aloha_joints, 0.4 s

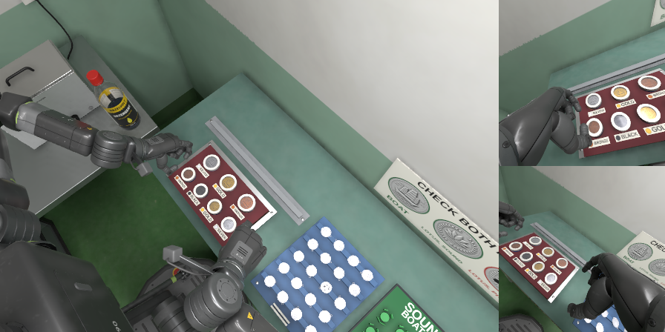R joints 67 37 -61 141 50 -93 79, 343 -43 174, -6 24 -97, 97 25 0, 47, tips 15 4 124, 15 89 124, 6 44 75, -10 40 66, -21 39 60. L joints 97 80 -116 139 36 -56 92, 371 252 83, 4 -24 -97, -99 -17 0, 14, tips 17 -26 106, 17 -68 108, 6 -44 74, -10 -40 66, -22 -39 60. Torso joints 279. Base. Camera 337 -203 911, 19 35 -92, 76 -64 -9
[1.701, 1.395, -2.026, 2.433, 0.626, -0.971, 1.606, 0.15, 0.017, -0.026, 0.106, 0.017, -0.068, 0.108, 0.006, -0.044, 0.074, -0.010, -0.040, 0.066, -0.022, -0.039, 0.060, 1.162, 0.653, -1.066, 2.457, 0.881, -1.631, 1.381, 0.49, 0.015, 0.004, 0.124, 0.015, 0.089, 0.124, 0.006, 0.044, 0.075, -0.010, 0.040, 0.066, -0.021, 0.039, 0.060, 0.279, 0.000, 0.000, 0.000]

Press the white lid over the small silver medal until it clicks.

[1.731, 1.409, -2.004, 2.447, 0.682, -0.992, 1.574, 0.25, 0.016, -0.018, 0.107, 0.016, -0.076, 0.108, 0.006, -0.044, 0.074, -0.010, -0.040, 0.065, -0.021, -0.039, 0.060, 1.162, 0.651, -1.068, 2.458, 0.880, -1.634, 1.383, 0.50, 0.015, 0.004, 0.124, 0.015, 0.090, 0.124, 0.006, 0.044, 0.074, -0.010, 0.040, 0.066, -0.022, 0.039, 0.060, 0.279, 0.000, 0.000, 0.000]
